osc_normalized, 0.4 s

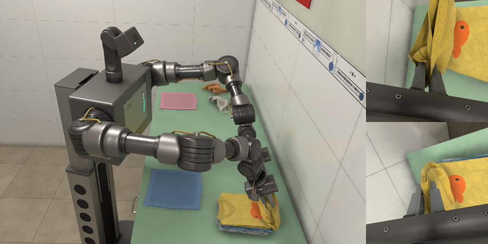R 700 -89 949, 45 9 -89, -87 -17 -46, 11. L 672 53 952, 49 -20 -85, -87 -17 -47, 8. Base. Camera 593 -1007 1838, -22 82 -53, 96 27 3

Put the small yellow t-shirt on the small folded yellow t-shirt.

[-0.161, -0.031, -0.130, 0.022, -0.148, 0.002, 0.87, -0.161, -0.031, -0.136, 0.026, -0.147, 0.002, 0.92, 0.000, 0.000, 0.000]
